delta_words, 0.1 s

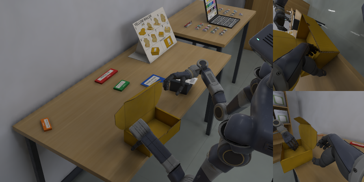R 197 904 1325, -40 62 -68, -88 -47 8, 47, tips 15 16 124, 21 77 125, 4 78 125, -12 78 121, -27 80 109. L 21 1018 1037, -39 90 22, -63 -9 -77, 80, tips 14 -2 126, 20 -100 125, 4 -94 125, -13 -92 121, -28 -93 107. Base. Camera 1040, 0 57 82, 100 -1 0

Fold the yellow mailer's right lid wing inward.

R left 33 down 7 away 6 tipnear 1t500500500m500500500r500500500l500500500 L left 1 down 7 tipnear 1 tipleft 1 close 15t501499500i501505501m500500500r500500500l500500500
